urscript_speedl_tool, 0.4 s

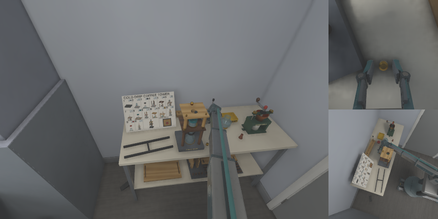R 285 901 858, -40 91 9, 23 0 97, 40. Camera 921, 0 64 77, 100 0 0

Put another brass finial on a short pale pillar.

speedl(in_tool([0.000, 0.000, 0.000, 0.00, 0.00, 0.00]), a=5)
rq_move(231)
